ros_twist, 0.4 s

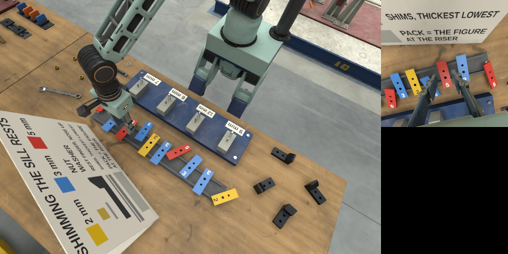R 571 -142 51, 1 0 -100, 0 -100 0, 42. Base. Camera 752 194 689, -43 -20 -88, -55 83 8

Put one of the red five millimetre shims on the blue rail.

twist: {linear: {x: 0.000, y: 0.000, z: -0.021}, angular: {x: 0.00, y: 0.00, z: 0.00}}
gripper: {position: 0.042}
cmd_vel: {linear: {x: 0.000, y: 0.000}, angular: {z: 0.000}}
